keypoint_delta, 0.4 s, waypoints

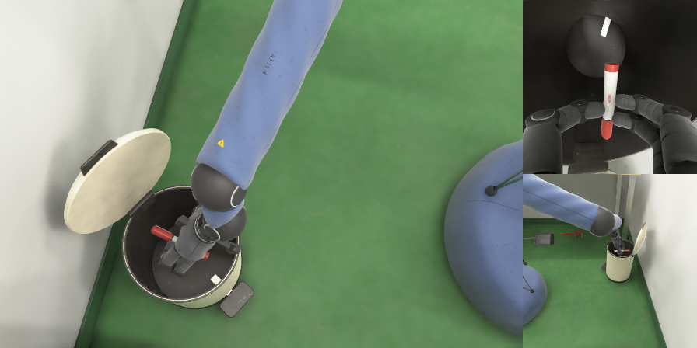R -151 1107 179, -42 91 -2, -39 -20 -90, 11, tips 0 -19 158, 15 15 160, -15 14 160. Camera 1411, 2 96 29, 100 -3 0

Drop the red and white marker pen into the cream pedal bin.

R500493500503502506497499492t500495501i500505500m500505500
